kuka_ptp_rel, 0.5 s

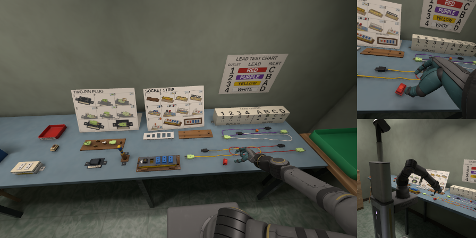R joints 118 50 69 129 10 15 -39, 383 -184 97, 23 53 -81, 92 -40 0, 27, tips 13 12 105, 13 67 105, 5 36 62. Torso joints 526. Base. Camera 22 152 724, 73 -5 -68, -7 -100 0

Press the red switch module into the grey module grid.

PTP_REL {A1 -5.28, A2 5.75, A3 -5.32, A4 -0.50, A5 -2.15, A6 -5.38, A7 -2.30}
GRIP(26.7)
